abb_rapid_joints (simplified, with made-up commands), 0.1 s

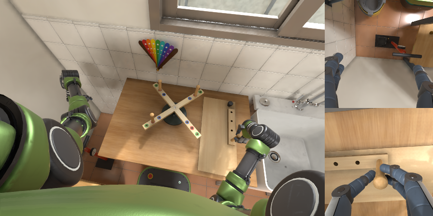R joints 27 -13 116 19 -69 150, 414 -355 109, -1 0 -100, -100 -2 1, 9, tips 0 -14 146, 12 10 147, -12 14 147. L joints 41 33 50 -27 -113 -45, 442 593 63, 0 0 -100, -100 0 0, 126, tips 0 75 145, 12 -74 147, -12 -74 147. Torso joints 741. Camera 96 13 908, 46 9 -88, 19 -98 0
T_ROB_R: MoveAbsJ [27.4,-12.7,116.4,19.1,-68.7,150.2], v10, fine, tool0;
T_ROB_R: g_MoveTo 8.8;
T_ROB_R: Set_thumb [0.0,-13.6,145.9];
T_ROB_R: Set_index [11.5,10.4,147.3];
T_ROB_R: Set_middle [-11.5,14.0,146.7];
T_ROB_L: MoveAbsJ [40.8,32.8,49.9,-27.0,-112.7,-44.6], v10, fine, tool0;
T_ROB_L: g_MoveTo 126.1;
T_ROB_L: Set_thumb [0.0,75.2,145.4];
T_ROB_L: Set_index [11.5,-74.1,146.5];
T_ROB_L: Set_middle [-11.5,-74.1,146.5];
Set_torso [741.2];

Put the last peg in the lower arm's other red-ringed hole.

T_ROB_R: MoveAbsJ [26.6,-11.0,119.8,18.0,-75.0,152.0], v150, fine, tool0;
T_ROB_R: g_MoveTo 0.0;
T_ROB_R: Set_thumb [0.0,2.4,137.9];
T_ROB_R: Set_index [11.5,-2.6,141.3];
T_ROB_R: Set_middle [-11.5,1.0,141.7];
